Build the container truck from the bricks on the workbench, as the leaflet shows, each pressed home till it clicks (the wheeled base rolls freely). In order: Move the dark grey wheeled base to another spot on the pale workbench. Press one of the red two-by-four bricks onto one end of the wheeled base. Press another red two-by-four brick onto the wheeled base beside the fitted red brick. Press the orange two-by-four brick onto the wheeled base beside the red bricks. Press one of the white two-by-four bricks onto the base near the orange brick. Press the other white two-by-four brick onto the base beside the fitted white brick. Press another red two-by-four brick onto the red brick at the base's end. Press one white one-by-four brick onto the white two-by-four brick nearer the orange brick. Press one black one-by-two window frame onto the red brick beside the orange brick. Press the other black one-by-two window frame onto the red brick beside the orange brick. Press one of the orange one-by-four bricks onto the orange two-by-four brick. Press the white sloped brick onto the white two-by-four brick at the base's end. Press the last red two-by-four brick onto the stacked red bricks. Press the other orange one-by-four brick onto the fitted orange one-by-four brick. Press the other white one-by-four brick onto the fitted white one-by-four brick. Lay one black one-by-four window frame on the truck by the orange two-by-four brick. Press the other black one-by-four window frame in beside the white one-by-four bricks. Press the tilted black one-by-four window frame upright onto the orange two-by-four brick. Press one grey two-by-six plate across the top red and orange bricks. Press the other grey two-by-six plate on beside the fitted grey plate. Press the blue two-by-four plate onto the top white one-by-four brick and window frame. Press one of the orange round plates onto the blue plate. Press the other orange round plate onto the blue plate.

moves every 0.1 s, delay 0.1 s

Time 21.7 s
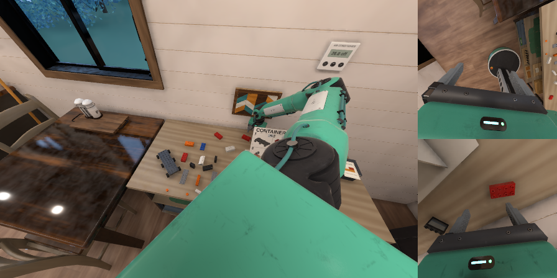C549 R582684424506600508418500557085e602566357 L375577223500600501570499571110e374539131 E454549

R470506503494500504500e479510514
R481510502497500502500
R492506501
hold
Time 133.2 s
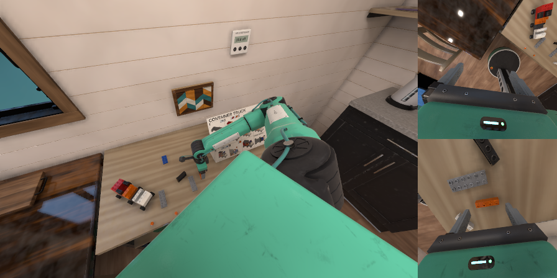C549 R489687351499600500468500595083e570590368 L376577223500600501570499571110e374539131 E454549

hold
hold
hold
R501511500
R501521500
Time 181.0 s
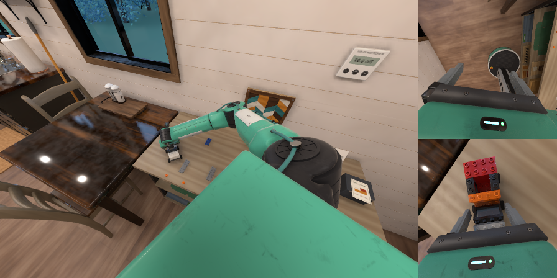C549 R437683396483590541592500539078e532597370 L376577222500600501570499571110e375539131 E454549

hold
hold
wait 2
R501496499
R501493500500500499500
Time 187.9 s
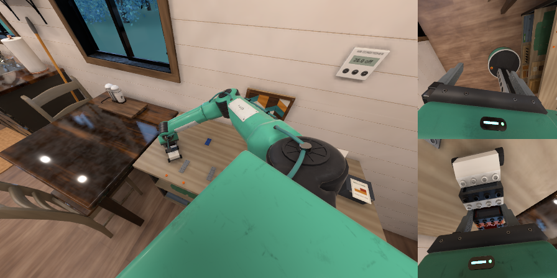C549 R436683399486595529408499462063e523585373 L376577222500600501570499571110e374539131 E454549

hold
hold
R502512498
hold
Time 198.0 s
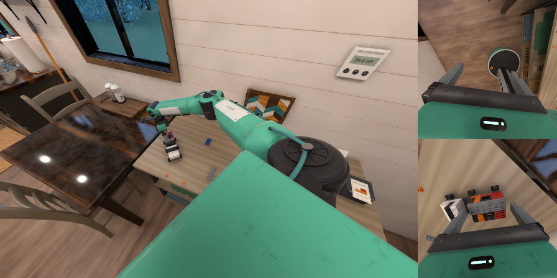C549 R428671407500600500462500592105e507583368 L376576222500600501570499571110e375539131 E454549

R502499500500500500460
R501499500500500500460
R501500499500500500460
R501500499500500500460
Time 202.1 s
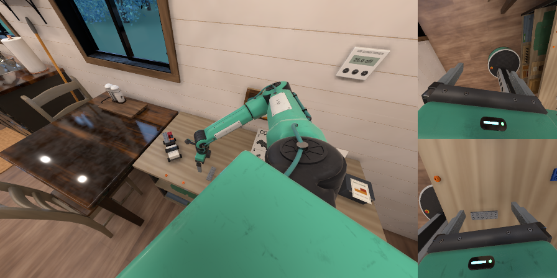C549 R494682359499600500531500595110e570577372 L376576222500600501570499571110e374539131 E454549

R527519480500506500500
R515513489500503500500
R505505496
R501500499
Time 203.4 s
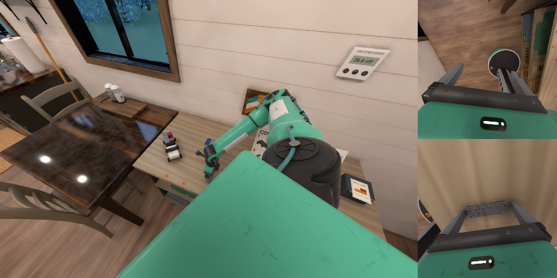C549 R504698352500600500540500592110e573583370 L376577222500600501570499571110e374539131 E454549

R501499500500500500472
hold
hold
hold
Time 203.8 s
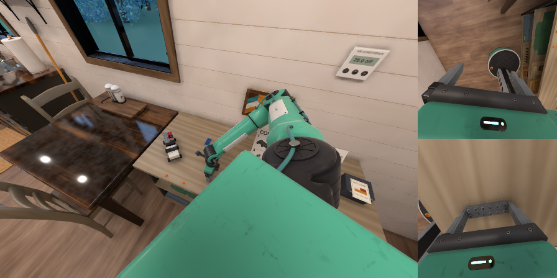C549 R504698352500600499540500592095e573583370 L376577222500600501570499571110e374539131 E454549

hold
hold
R496483503500499500500
R489467509500497500500
R476461520500492500500
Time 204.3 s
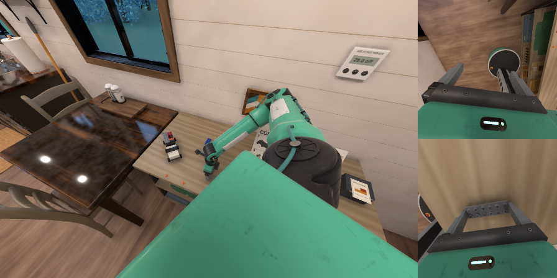C549 R503693353500600500539500592095e573582370 L376577222500600501570499571110e374539131 E454549

R464465529500488500500
R456471536500486500500
R453477539501484500500e464493511
R453482540501483500500e461495510
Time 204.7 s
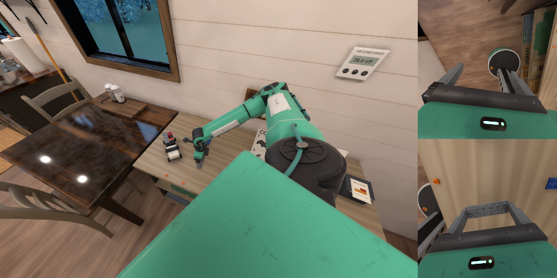C549 R487679367500600499521501598095e568577373 L376577223500600501570499571110e374539131 E454549

R452484540501482500500e458497508
R452486540500482500500e456499506
R451486541501482500500
R452488540501482500500
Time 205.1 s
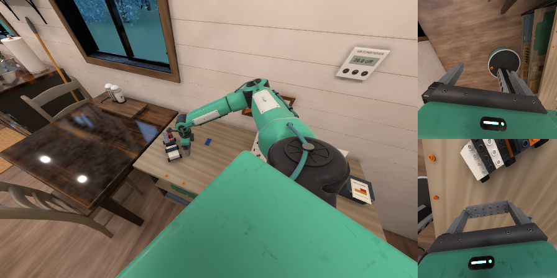C549 R466673384500600499494501600095e550575376 L376577222500600501570499571110e374539131 E454549

R451488541501483500500
R454491540501485500500
R455493538501486501500
R465500529501490500500
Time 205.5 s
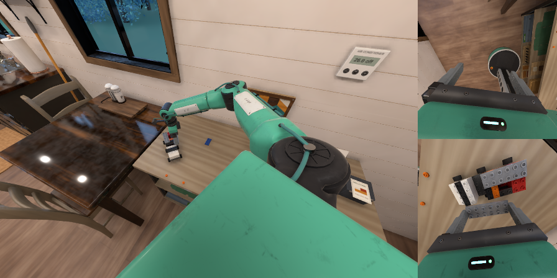C549 R445669402500600500470500595095e529577375 L376577222500600501570499571110e375539131 E454549

R476505520501494500500
R490506510501497500500
hold
hold
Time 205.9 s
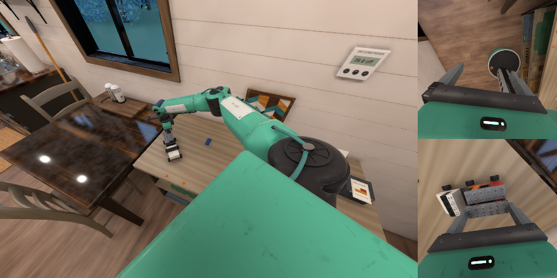C549 R436670410500600500462500592095e514581371 L376577222500600501570499571110e375539131 E454549

hold
R502502501500500501500
R502505501499500501500
R503507500
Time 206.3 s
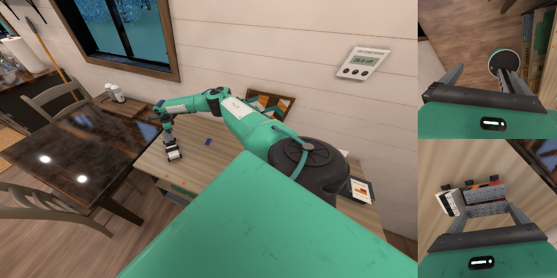C549 R436671410499600500462499592095e514581371 L376577222500600501570499571110e375539131 E454549

R502508499
R501507499
R501505499
R501506499
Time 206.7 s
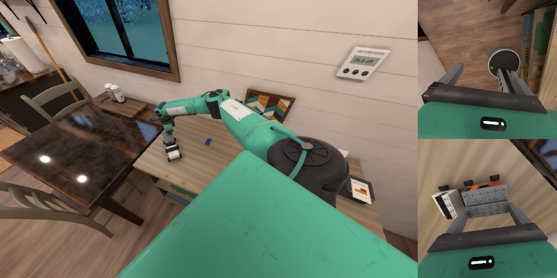C549 R436675410499600500462500592095e513583370 L376577222500600501570499571110e375539131 E454549

R502509499
R502513499
R502516499
hold
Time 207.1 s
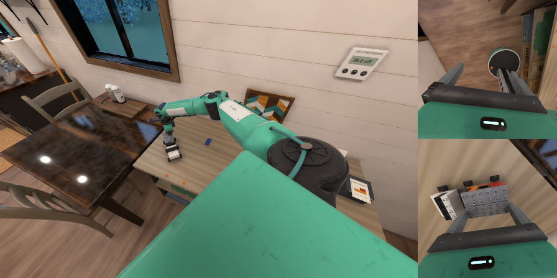C549 R435676411499600500462499592095e511585371 L376577223500600501570499571110e374539132 E454549

hold
hold
hold
hold
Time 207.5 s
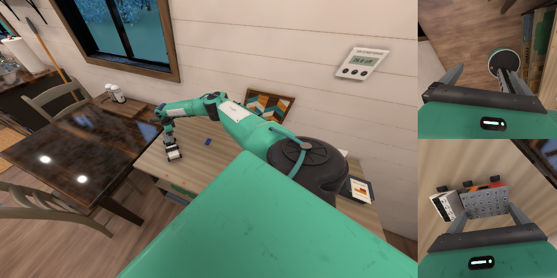C549 R435677411499600500462500592095e510585370 L376577223500600501570499571110e374539132 E454549

hold
hold
R502505499
R502500499500499500510
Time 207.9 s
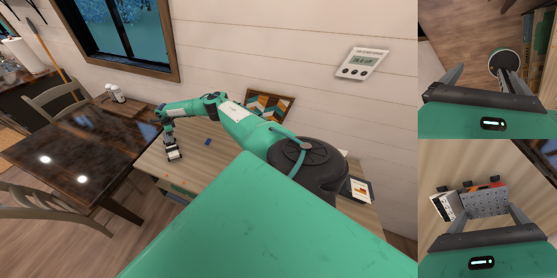C549 R435677411499600500462500592095e510585370 L376577223500600501570499571110e374539132 E454549

R502499499500499500509
hold
hold
R502496499
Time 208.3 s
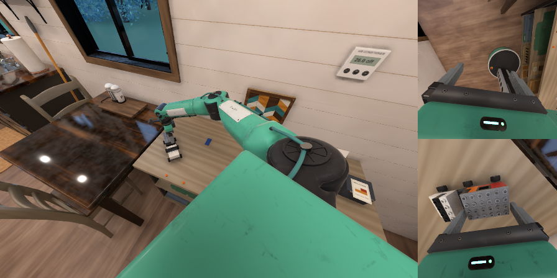C549 R436677410499600500461500592104e512585370 L376576222500600501570499571110e375539131 E454549

R502486500
R505477501500502500494
R526480503500509500500
R549491504500515500493e546486513
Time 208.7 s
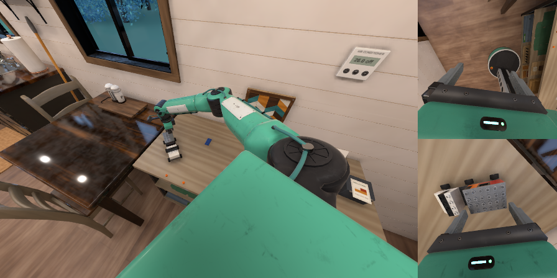C549 R438670410499600500464500593098e515582371 L376577222500600501570499571110e375539131 E454549

R561499506500519501500
R562504506500521501493
R562508506500522500500
R559510506499522499500
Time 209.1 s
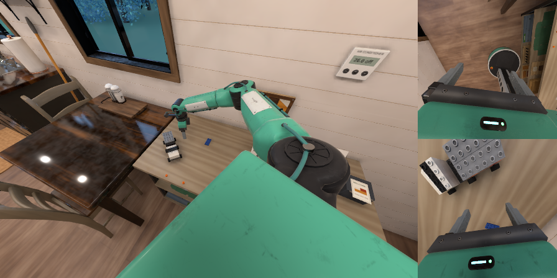C549 R463671413499600501493499600084e537577376 L376577222500600501570499571110e374539131 E454549

R557512505499522499500
R555516505500521500500
R551520504500519500500
R546525504500516500500
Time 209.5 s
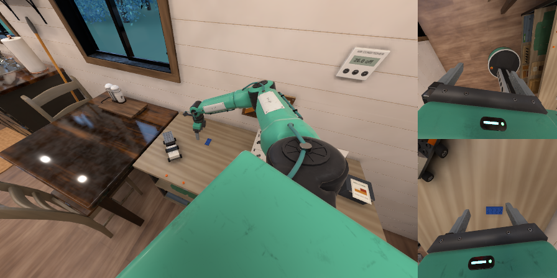C549 R490679416500600500528500596084e559577375 L376577222500600501570499571110e374539131 E454549

R532527503500511500500
R518525501500506500500
R507514499
R502504499
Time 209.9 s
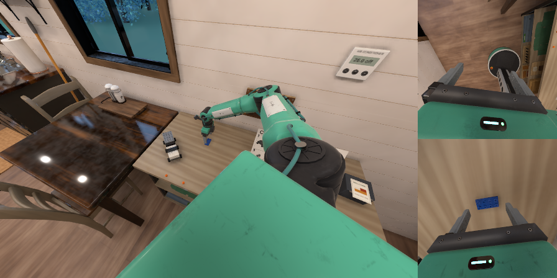C549 R499688417500600500539501592084e562580373 L376577222500600501570499571110e374539131 E454549

hold
hold
hold
hold
hold
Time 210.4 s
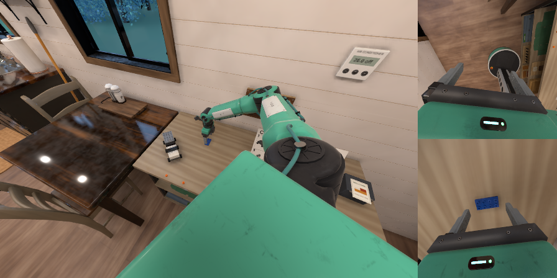C549 R499689417500600500539500592084e562581373 L376577222500600501570499571110e374539131 E454549

R499498499
hold
R500499499
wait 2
R501510499
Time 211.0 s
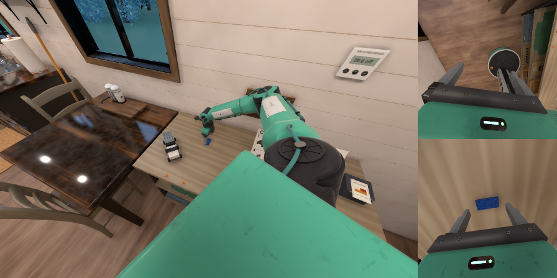C549 R499689417500600500539500592084e562581373 L376577222500600501570499571110e374539131 E454549

R501521499500501500500e485510501
R501523499e485511500
R500517499
R501509498
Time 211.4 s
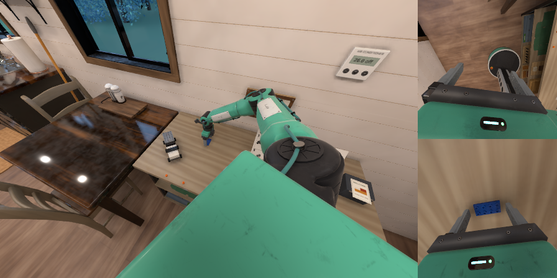C549 R499698417500600499540501592084e558585373 L376577222500600501570499571110e374539131 E454549

R501502499501500500500
hold
R501499499500500500465
hold
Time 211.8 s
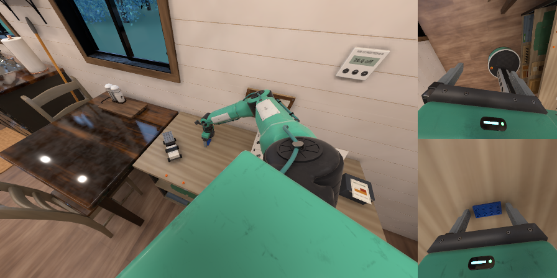C549 R499698417500600500540500592084e557586373 L376577222500600501570499571110e374539131 E454549

hold
hold
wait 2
R494485497500502500500
R486472492500505500500
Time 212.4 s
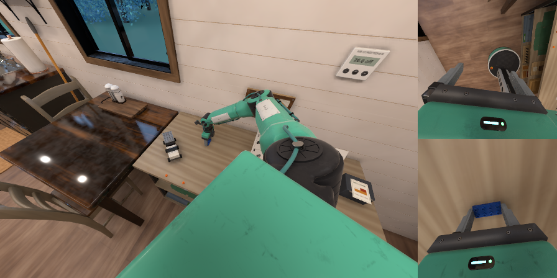C549 R499698416500600500540500592063e557586373 L376577222500600501570499571110e374539131 E454549

R473465485500510500500
R462466479500515500500
R456469476500518500500
R453472475500520500500
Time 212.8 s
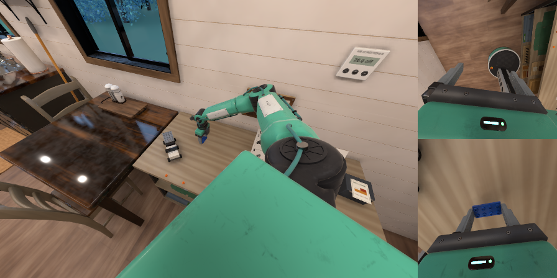C549 R488685411500600500552500585063e557580374 L376577222500600501570499571110e374539131 E454549

R452473475500520500500
R451474474500521500500
R451477473501521500500e463495503
R451480474501520500500e462496501
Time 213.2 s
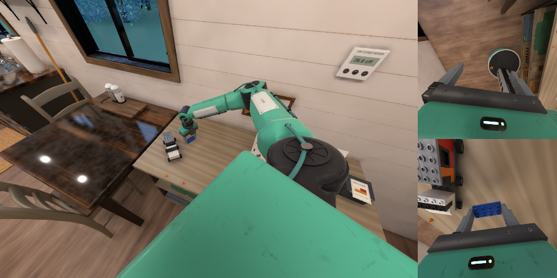C549 R467674400500600500576500566063e547577376 L376577222500600501570499571110e374539131 E454549

R451485473500518500500e460501498
R454493474500516500500e458504496
R466506481500510500500
R481514489500505501500
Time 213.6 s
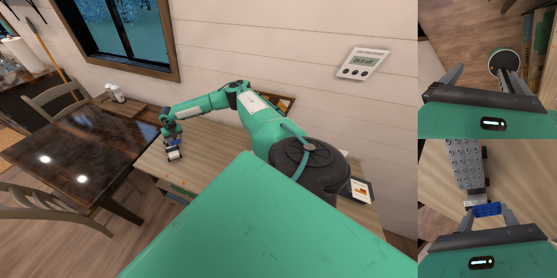C549 R446668389501600500591499543063e530577376 L376577222500600501570499571110e374539131 E454549

R493511496
R500504499
R502500500500500500500
hold
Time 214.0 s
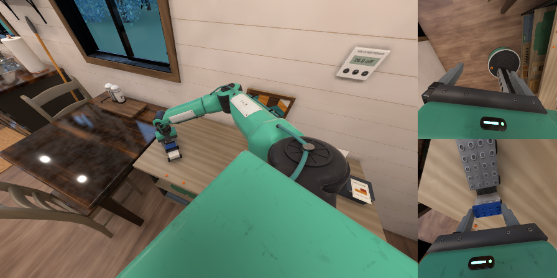C549 R441672386501600500592499538063e525579374 L376577222500600501570499571110e375539131 E454549

hold
R502500500
R503501500499500501500
R503503500
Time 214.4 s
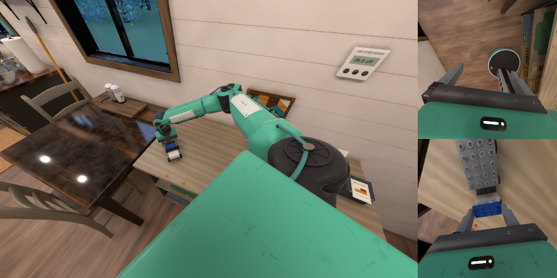C549 R441672386501600500592499538063e525579374 L376577222500600501570499571110e375539131 E454549

R502505500
R501505500
R501505500
R501507499
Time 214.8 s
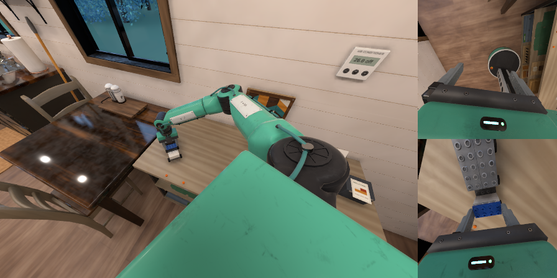C549 R441674386500600499592500538063e525581374 L376577222500600501570499571110e374539131 E454549

R501509499
R501513499
R501516499
hold
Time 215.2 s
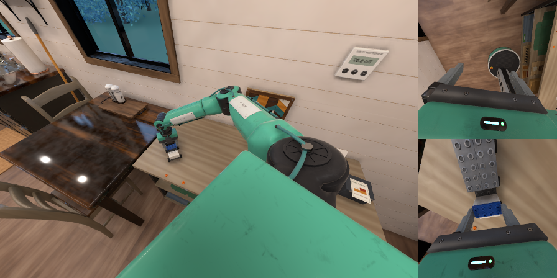C549 R441676387500600499592500538063e523582375 L376577223500600501570499571110e374539132 E454549

R502513498
hold
hold
hold
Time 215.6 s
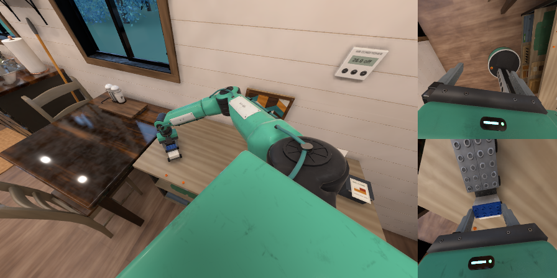C549 R440676388500600499592500538063e523582375 L375577223500600501570499571110e374539132 E454549

R502506498
R502500498500500500510
R501499499
R501499499
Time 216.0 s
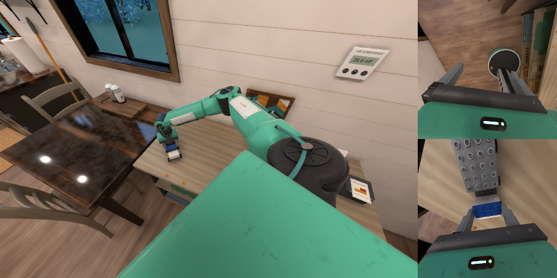C549 R441676387500600499592500538065e524582374 L376577223500600501570499571110e374539131 E454549

hold
R502495499500500500500
R501484499
R500474496500499500478
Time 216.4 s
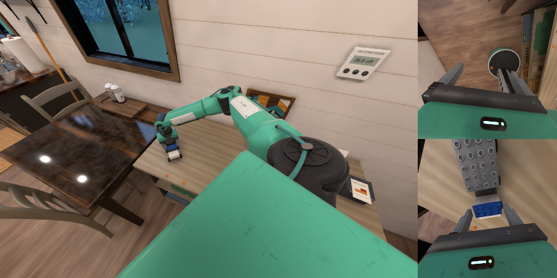C549 R441675386500600499592500538073e525581374 L376576222500600501570499571110e375539131 E454549

R497482476500497500500
R494498455500494500460
R492515446500492500476e486506496
R492525447500492500495
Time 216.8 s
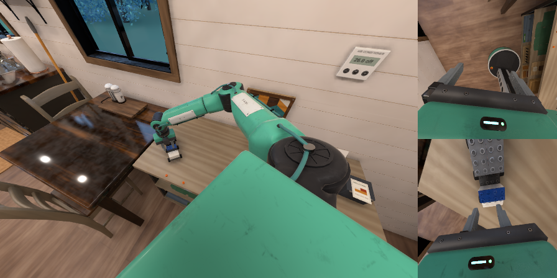C549 R440669376500600500591500542031e525579375 L376576222500600501570499571110e374539131 E454549

R492531449500492500500
R494532454500492500500
R496528466500494501500
R498524478500497501500
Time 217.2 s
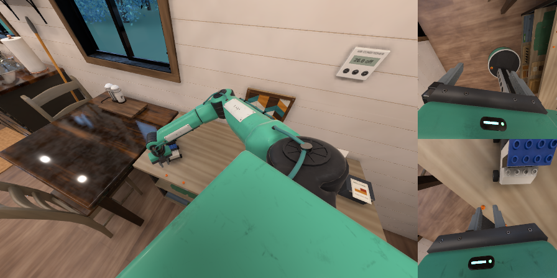C549 R436682355501600500585499553026e517585371 L376577222500600501570499571110e375539131 E454549

R500513490500499500500
R501504497
hold
hold
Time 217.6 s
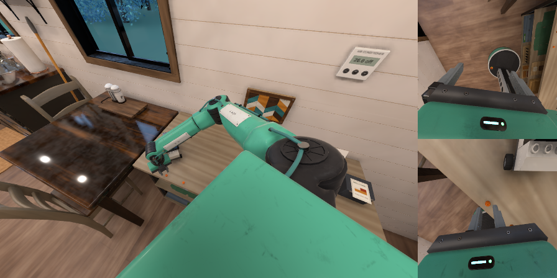C549 R435688349501600500583499555026e514589369 L376577222500600501570499571110e375539131 E454549

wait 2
R502499500
hold
R502499501
hold
R501499500
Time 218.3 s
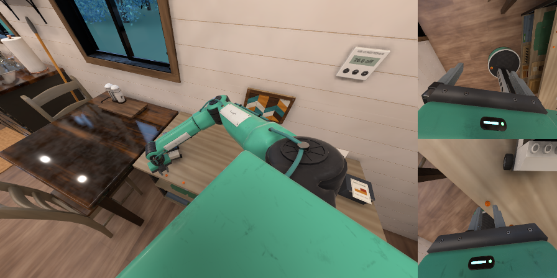C549 R436688349501600500583500555026e515589369 L376577222500600501570499571110e375539131 E454549

hold
R502503499500500500488
R503510500
R503516500
R502520500500499501500
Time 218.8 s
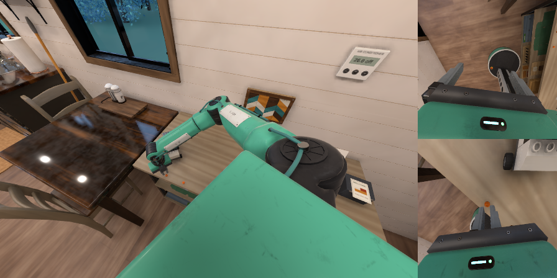C549 R436690349501600500583499555014e514591369 L376577222500600501570499571110e375539131 E454549

R501517500
R501508500
hold
R501501499500500500487
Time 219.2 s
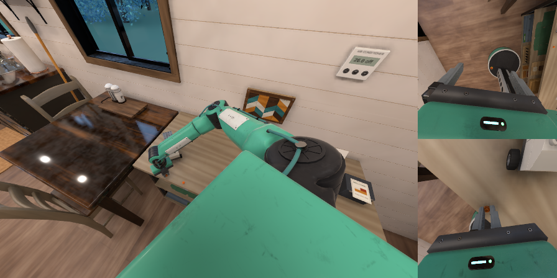C549 R436697349500600500583500556013e514594367 L376577222500600501570499571110e375539131 E454549

hold
hold
hold
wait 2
R502486501
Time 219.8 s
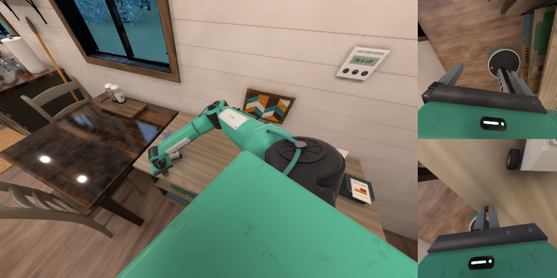C549 R436697349500600500583500556008e513594367 L376577222500600501570499571110e374539131 E454549

R501469504500501500500
R501454512500504500500e508473512
R502451521500506500500
R502455534500508500500
